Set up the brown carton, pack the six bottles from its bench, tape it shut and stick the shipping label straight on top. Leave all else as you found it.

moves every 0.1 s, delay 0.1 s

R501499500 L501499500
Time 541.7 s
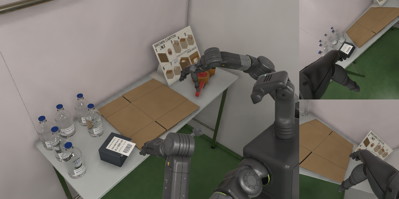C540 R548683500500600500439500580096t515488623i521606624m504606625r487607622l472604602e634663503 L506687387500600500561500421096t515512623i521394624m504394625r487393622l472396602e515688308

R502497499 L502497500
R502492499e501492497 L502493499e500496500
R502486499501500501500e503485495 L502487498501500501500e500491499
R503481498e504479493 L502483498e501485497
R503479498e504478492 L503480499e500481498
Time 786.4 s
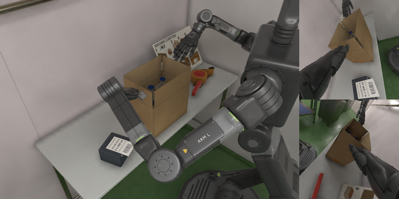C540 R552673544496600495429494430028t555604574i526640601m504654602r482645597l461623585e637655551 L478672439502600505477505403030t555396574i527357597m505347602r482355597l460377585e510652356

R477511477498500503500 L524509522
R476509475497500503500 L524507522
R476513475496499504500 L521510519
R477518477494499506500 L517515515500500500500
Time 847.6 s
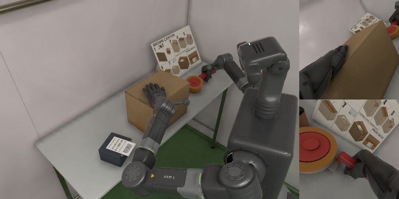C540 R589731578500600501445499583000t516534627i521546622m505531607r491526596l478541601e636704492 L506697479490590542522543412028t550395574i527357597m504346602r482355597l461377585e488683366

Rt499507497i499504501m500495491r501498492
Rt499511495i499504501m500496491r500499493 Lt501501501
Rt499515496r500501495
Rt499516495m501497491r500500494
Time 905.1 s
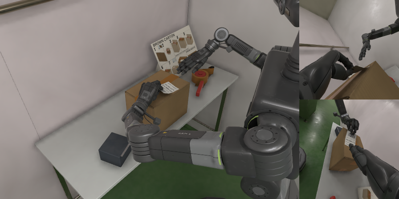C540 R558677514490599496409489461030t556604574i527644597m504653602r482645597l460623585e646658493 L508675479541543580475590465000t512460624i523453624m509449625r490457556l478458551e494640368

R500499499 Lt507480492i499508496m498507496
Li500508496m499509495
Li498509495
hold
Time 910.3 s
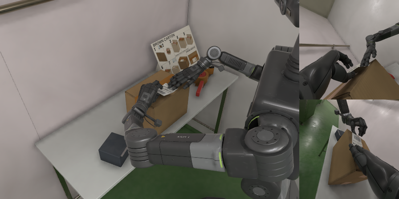C540 R546692501480598493411479459030t556604574i527643597m505655600r483644598l460623585e643668486 L507674477538543582477590463017t519471625i524440625m507439625r490460566l478461559e492640363

Rm499477520r501491509 L472486474502499499500t496496498
Ri499489511r501491508 L469480471503500497500t497498499e488486477
Rm499477520r501492507 L472475473504500496500e489485478
Rm499477520 L471470473505500496500
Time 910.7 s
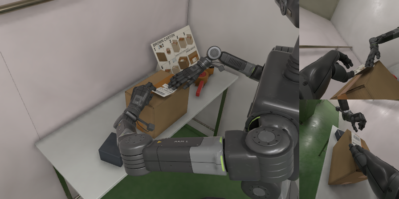C540 R546691500480598494411479460030t556604574i527643598m505654601r482643599l460623585e643667486 L497668466539539584480592466013t516467624i524440625m507439625r490460566l478461559e488635354

L473469474505500496500
Ri499490510m499476520r502492507 L479476480504500496500
Rr502493507 L486483487503501497500
Ri499490509r502492507 L492492494
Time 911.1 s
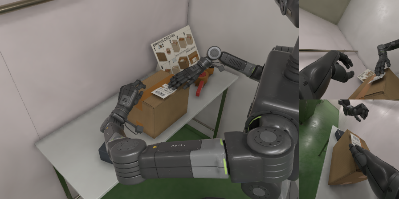C540 R546691500480598493411479459030t556604574i527643598m504654601r482643599l460623585e643667486 L487656456540532586485595472013t515467624i524440625m507439625r490460566l478461559e485631346

Rm499476520
Ri500491509r502493507
Rm499475520
hold
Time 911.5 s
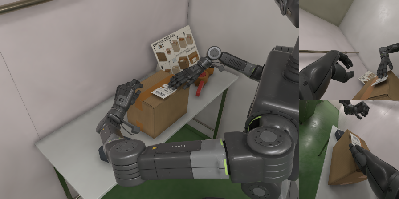C540 R546691500480598493411479459030t556604574i527643598m504654601r482643599l460623585e643667486 L486655455541531586485595473013t515467624i524440625m507439625r490460566l478461559e485631345

Rr503494507
Ri500491508m499475521r503494506 L499501503
Rr503496505 L499502504
L499501504
Ri499491509r502496504
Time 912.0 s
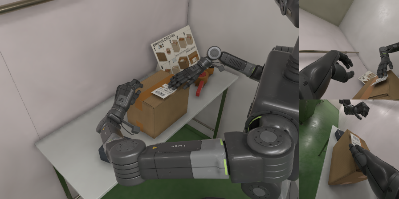C540 R546692500480598494411479460030t556604574i527643597m505654601r482644599l460623585e643667486 L486655455541531586485595473013t515467624i524440625m507439625r490460566l478461559e485631346

Rm499474522r502495505 L499500502
Rm499473522r502496504
Ri499491509
R503516499
R502514498r502497504
R499511497i499492509m498472522r502497503
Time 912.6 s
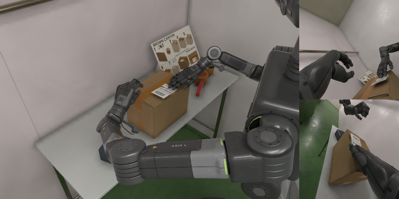C540 R546691500481598494411480460029t556604574i527642598m505654601r482644599l460623585e643667486 L486655456541531586485595473013t515467624i524440625m507439625r490460566l478461559e485631347

R496508495503498489500r502497503
R491508492503497489500i499493507r502495504
R486509488502496490500i500496504m500475519r501499501
R482511485502495490500m501479516r499504496
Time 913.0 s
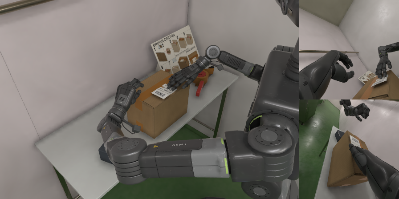C540 R543689498481598493412480457024t556604574i526638603m501647608r484639603l460623585e640667488 L487655456541531586485595473013t515467624i524440625m507439625r490460566l478461559e485631347

R480513482502495491500i501499500m503481515r498505495
R480513481502495491500i501500499m503482514r498503496e474505504
R480513481502494491500i501501499m504482514
R483508483502494491500i500499501
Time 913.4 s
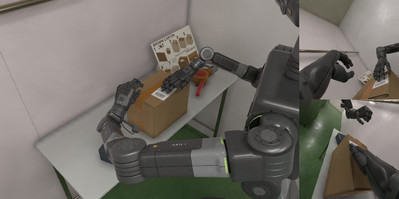C540 R534690492481598492414479453024t556604574i526638602m499648607r482644598l460623585e632670488 L486655456541531586485595473013t515467624i524440625m507439625r490460566l478461559e485632346

R487501486502495492500i500499500m505482514
R492490492i500504496m506483513
R498481497i500506494m506488509
R509476506502499495500m507495504
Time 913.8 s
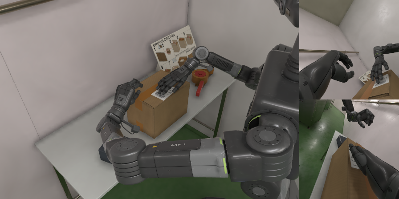C540 R530685489485598491416482449020t556604574i526642599m503636617r482644597l460623585e626669491 L485656456541531586485595473013t515467624i524440625m507439625r490460566l478461559e485632346

R520473517501501498500i500502498m505502499
R530475526499503500500m500514488
R536478532499503502500m498515487e526488503
R538481533499503503500m497512488
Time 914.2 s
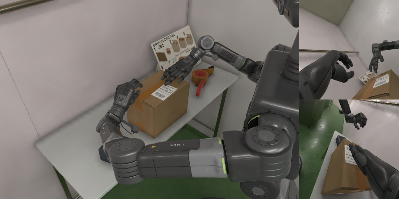C540 R541675499484598491414482452027t556604574i526644597m506647608r482644597l460623585e634663494 L486656456541531586485595473013t515467624i524440625m507439625r490460566l478461559e485631346

R537481533498504503500m498506494
R531484528
R522487520499502501500m500501499
R513492511
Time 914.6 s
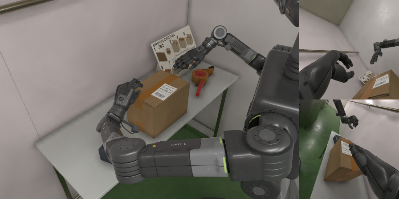C540 R553670511480598490413478456030t556604574i526644597m504653602r482644597l460623585e641660494 L486656456541531586485595473013t515467624i524440625m507439625r490460566l478461559e485631346

R505497503
hold
hold
R496504494501500499500
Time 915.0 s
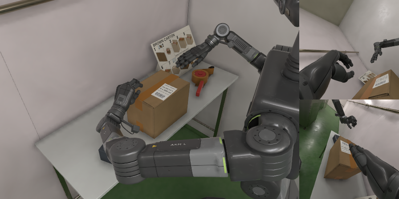C540 R555669513480597490413477457030t556604574i526644597m504653602r482644597l460623585e643659494 L485656456541531586485595473013t515467624i524440625m507439625r490460566l478461559e485631346

R490511489502499497500
R483519482503498495500
R479523478504498494500
R481525480503498494500
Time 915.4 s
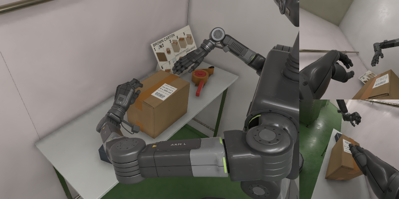C540 R549676507487599493412485454030t556604574i526644597m504653602r482644597l460623585e640660494 L485656456541531586485595473013t515467624i524440625m507439625r490460566l478461559e485631346

R486525485502498496500
R493523492501498498500
R498521497501498500500
R500520500500497501500
